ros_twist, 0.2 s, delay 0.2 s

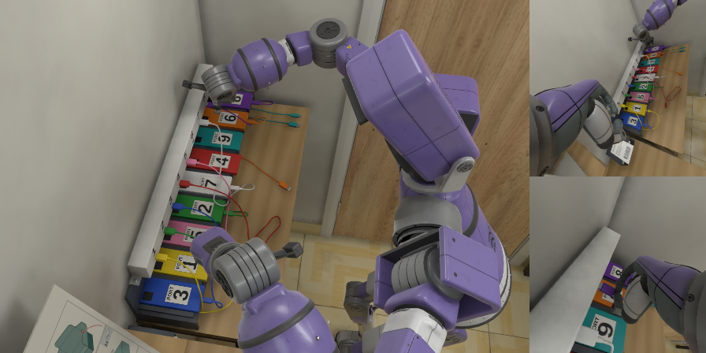R 555 -371 1000, 13 5 -99, -8 -99 -6, 0, tips 18 38 107, 21 52 109, 7 45 62, -11 43 55. L 391 233 1265, 0 0 -100, -71 70 0, 5, tips 17 -32 106, 18 -62 108, 6 -43 74, -10 -41 66. Base. Camera 256 595 2078, 10 -57 -82, -98 -17 0

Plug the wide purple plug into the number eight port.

right_twist: {linear: {x: 0.001, y: -0.001, z: 0.010}, angular: {x: 0.02, y: 0.02, z: 0.01}}
right_gripper: {position: 0.000}
right_thumb: {thumb_x: -0.002, thumb_y: -0.017, thumb_z: 0.010}
right_index: {index_x: -0.001, index_y: 0.017, index_z: 0.010}
right_middle: {middle_x: 0.000, middle_y: 0.000, middle_z: 0.000}
right_ring: {ring_x: 0.000, ring_y: 0.000, ring_z: 0.000}
left_twist: {linear: {x: 0.000, y: 0.000, z: 0.000}, angular: {x: 0.00, y: 0.00, z: 0.00}}
left_gripper: {position: 0.005}
left_thumb: {thumb_x: 0.000, thumb_y: 0.000, thumb_z: 0.000}
left_index: {index_x: 0.000, index_y: 0.000, index_z: 0.000}
left_middle: {middle_x: 0.000, middle_y: 0.000, middle_z: 0.000}
left_ring: {ring_x: 0.000, ring_y: 0.000, ring_z: 0.000}
cmd_vel: {linear: {x: 0.000, y: 0.000}, angular: {z: 0.00}}
